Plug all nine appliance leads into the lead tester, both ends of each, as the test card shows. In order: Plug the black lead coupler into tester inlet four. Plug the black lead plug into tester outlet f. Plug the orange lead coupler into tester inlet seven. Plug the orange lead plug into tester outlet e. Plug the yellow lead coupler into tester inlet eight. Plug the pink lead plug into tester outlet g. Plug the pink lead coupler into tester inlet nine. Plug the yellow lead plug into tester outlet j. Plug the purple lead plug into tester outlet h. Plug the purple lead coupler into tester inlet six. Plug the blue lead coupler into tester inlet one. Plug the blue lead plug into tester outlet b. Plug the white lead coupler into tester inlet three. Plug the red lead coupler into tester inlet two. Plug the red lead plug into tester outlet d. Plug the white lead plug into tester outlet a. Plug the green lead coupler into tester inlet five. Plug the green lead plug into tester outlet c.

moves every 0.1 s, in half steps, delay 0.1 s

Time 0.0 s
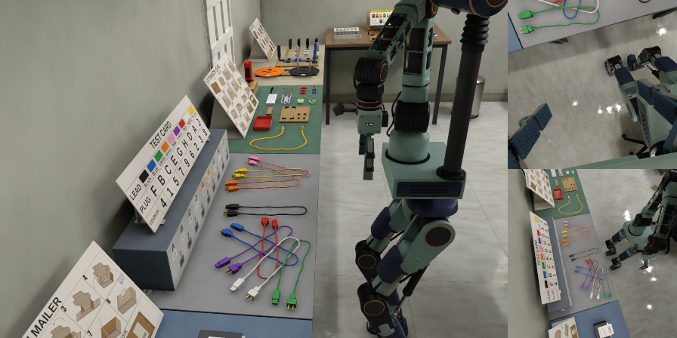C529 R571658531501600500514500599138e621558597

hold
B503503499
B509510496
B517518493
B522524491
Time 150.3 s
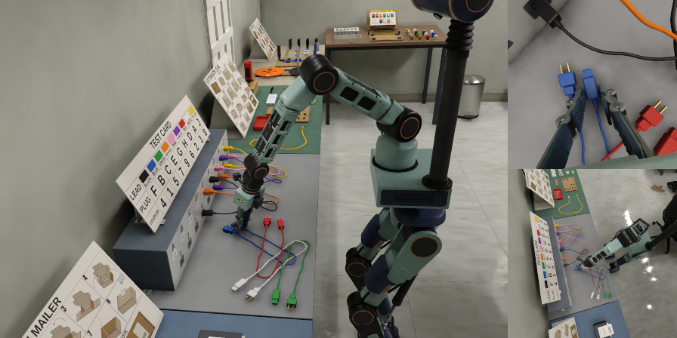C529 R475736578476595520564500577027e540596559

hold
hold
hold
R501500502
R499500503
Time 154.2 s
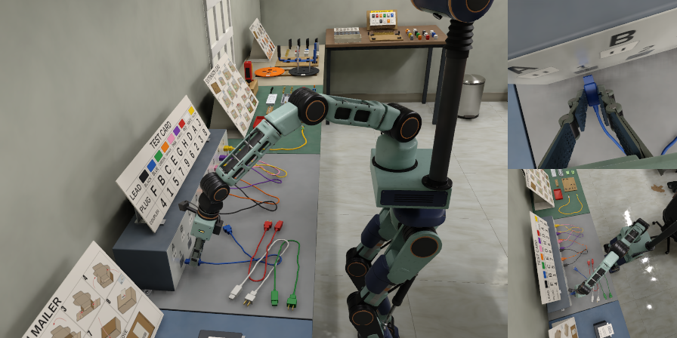C529 R440729526468595506518500598020e532616551

R500500500500498500500
hold
hold
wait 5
R498500501499500498500
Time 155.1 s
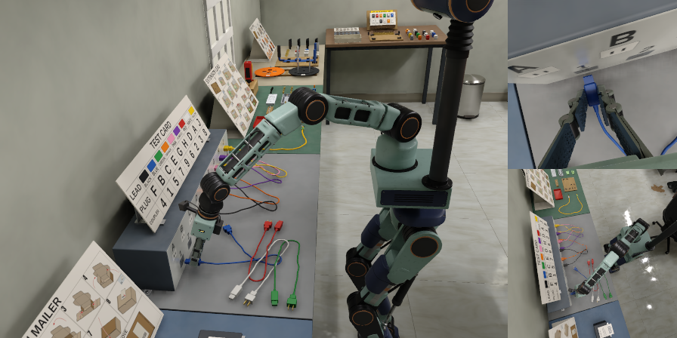C529 R440729526468595505517500599020e532616552

R494498502499500496500
R491498504500500494500
R490500502
R490500502
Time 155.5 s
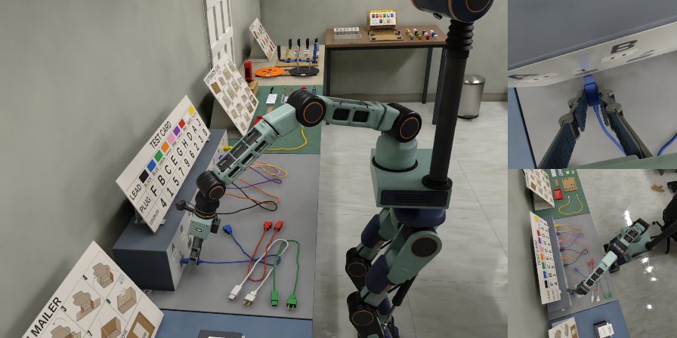C529 R439728526472596505517500599020e530618553

R490500502
R488500502
R488500502
R488500502
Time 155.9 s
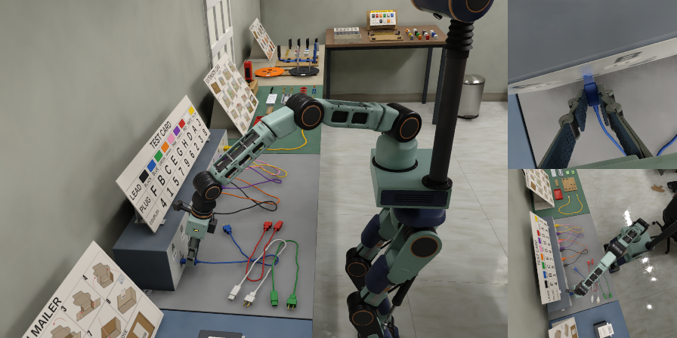C529 R437729526472596505517500599020e529621553

R486500503
R484500504
R484500504
R481500505
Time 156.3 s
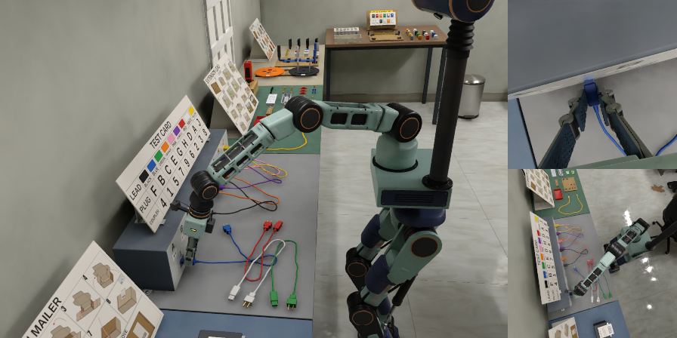C529 R436728526472596505517500599020e528623554

R477500507
R477500507500500504500
R482500505
R493500503
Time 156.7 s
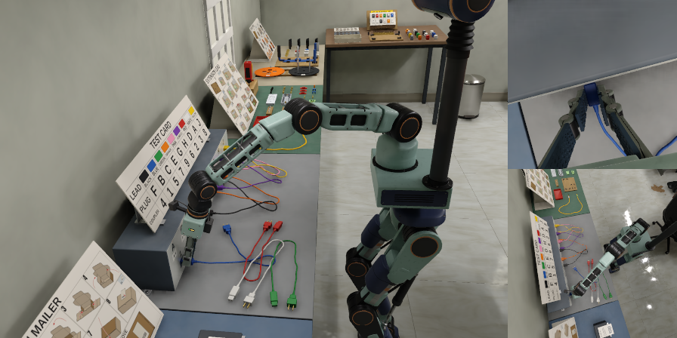C529 R435729526472596505517500599020e528625554

R499500503
hold
hold
R499498503500502500510
